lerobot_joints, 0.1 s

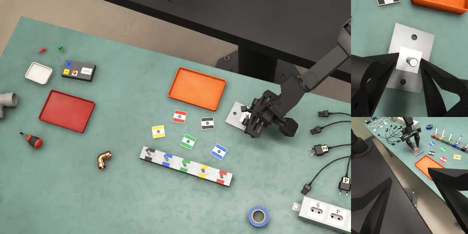R joints 59 -36 137 8 26 168, 220 -182 261, 36 72 -59, 90 -44 2, 66. L joints 35 33 91 31 47 101, 432 120 25, -4 -43 -90, -100 6 1, 39. Camera 955 300 1540, -27 -25 -93, -41 90 -12
{"right_j1.pos": 58.6, "right_j2.pos": -36.2, "right_j3.pos": 136.8, "right_j4.pos": 8.3, "right_j5.pos": 26.1, "right_j6.pos": 168.1, "right_grip.pos": 100, "left_j1.pos": 34.8, "left_j2.pos": 33.1, "left_j3.pos": 91.3, "left_j4.pos": 30.9, "left_j5.pos": 46.6, "left_j6.pos": 101.4, "left_grip.pos": 59}

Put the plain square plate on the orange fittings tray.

{"right_j1.pos": 58.6, "right_j2.pos": -36.2, "right_j3.pos": 136.8, "right_j4.pos": 8.3, "right_j5.pos": 26.1, "right_j6.pos": 168.1, "right_grip.pos": 100, "left_j1.pos": 34.8, "left_j2.pos": 30.9, "left_j3.pos": 90.6, "left_j4.pos": 29.4, "left_j5.pos": 49.0, "left_j6.pos": 103.6, "left_grip.pos": 52}
